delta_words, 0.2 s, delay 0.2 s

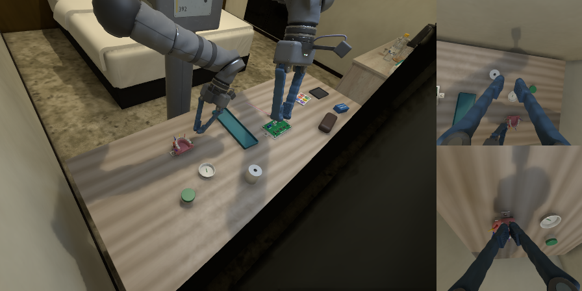R 15 531 534, -30 89 -35, 77 1 -63, 1. L 212 302 392, 6 91 -40, -78 -21 -59, 22. Camera 609, 12 75 65, 99 -16 0

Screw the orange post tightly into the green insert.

R left 9 down 27 near 12 tipleft 1 close 1 L right 0
